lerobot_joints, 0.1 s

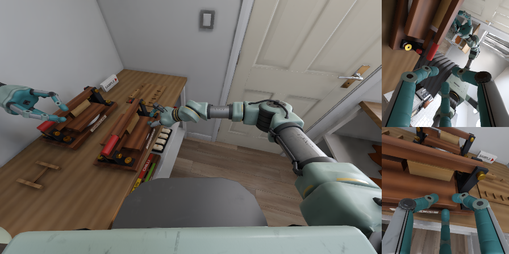R joints 76 14 -96 90 -127 24 -64, 541 185 88, 27 83 -49, 89 -41 -20, 32, tips 0 -24 147, 21 12 147, -21 12 147. L joints 86 72 -79 59 -92 147 -96, 417 444 252, -14 -87 -47, 82 -37 44, 32, tips 0 24 146, 21 -12 146, -21 -12 147. Torso joints 388. Base. Camera 103 3 558, 64 -1 -77, -1 -100 0
{"right_j1.pos": 75.5, "right_j2.pos": 13.9, "right_j3.pos": -96.2, "right_j4.pos": 90.5, "right_j5.pos": -127.2, "right_j6.pos": 23.8, "right_j7.pos": -64.2, "right_grip.pos": 23, "right_thumb_x.pos": 0.0, "right_thumb_y.pos": -24.3, "right_thumb_z.pos": 146.7, "right_index_x.pos": 20.7, "right_index_y.pos": 11.7, "right_index_z.pos": 147.0, "right_middle_x.pos": -20.9, "right_middle_y.pos": 12.2, "right_middle_z.pos": 146.6, "left_j1.pos": 85.5, "left_j2.pos": 71.7, "left_j3.pos": -79.2, "left_j4.pos": 58.8, "left_j5.pos": -92.1, "left_j6.pos": 146.6, "left_j7.pos": -95.6, "left_grip.pos": 22, "left_thumb_x.pos": 0.0, "left_thumb_y.pos": 23.7, "left_thumb_z.pos": 146.5, "left_index_x.pos": 20.8, "left_index_y.pos": -12.1, "left_index_z.pos": 146.3, "left_middle_x.pos": -20.9, "left_middle_y.pos": -11.9, "left_middle_z.pos": 146.8, "t1.pos": 387.6, "forward.pos": 0.0, "left.pos": 0.0, "turn_left.pos": 0.0}

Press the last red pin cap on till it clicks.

{"right_j1.pos": 75.5, "right_j2.pos": 14.3, "right_j3.pos": -96.3, "right_j4.pos": 90.8, "right_j5.pos": -126.9, "right_j6.pos": 23.5, "right_j7.pos": -64.4, "right_grip.pos": 22, "right_thumb_x.pos": 0.0, "right_thumb_y.pos": -24.2, "right_thumb_z.pos": 146.7, "right_index_x.pos": 20.7, "right_index_y.pos": 11.6, "right_index_z.pos": 147.0, "right_middle_x.pos": -20.7, "right_middle_y.pos": 12.5, "right_middle_z.pos": 146.7, "left_j1.pos": 85.5, "left_j2.pos": 71.7, "left_j3.pos": -79.2, "left_j4.pos": 58.8, "left_j5.pos": -92.1, "left_j6.pos": 146.6, "left_j7.pos": -95.7, "left_grip.pos": 22, "left_thumb_x.pos": 0.0, "left_thumb_y.pos": 23.8, "left_thumb_z.pos": 146.5, "left_index_x.pos": 20.9, "left_index_y.pos": -12.2, "left_index_z.pos": 146.2, "left_middle_x.pos": -20.8, "left_middle_y.pos": -11.7, "left_middle_z.pos": 146.8, "t1.pos": 387.6, "forward.pos": -0.1, "left.pos": 0.1, "turn_left.pos": 0.0}
